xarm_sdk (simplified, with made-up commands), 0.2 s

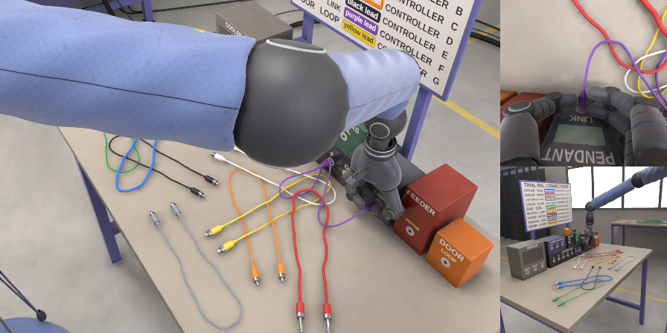R 800 -653 48, 9 -2 -100, 22 98 0, 13, tips 0 -20 159, 15 15 160, -15 17 160. Base. Camera 92 -925 874, 53 47 -70, 66 -75 0
arm.set_servo_cartesian([799.6, -653.2, 47.6, -179.8, 5.2, 167.5])
arm.set_gripper_position(74)
arm.move_thumb(0.0, -19.7, 158.6)
arm.move_index(15.2, 15.1, 159.9)
arm.move_middle(-15.2, 16.9, 159.5)
base.move(0.0, 0.0, 0.0)

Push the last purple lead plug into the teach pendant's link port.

arm.set_servo_cartesian([795.9, -651.9, 56.5, -179.8, 5.2, 167.5])
arm.set_gripper_position(144)
arm.move_thumb(0.0, -24.7, 158.6)
arm.move_index(15.2, 23.4, 159.6)
arm.move_middle(-15.2, 23.2, 159.8)
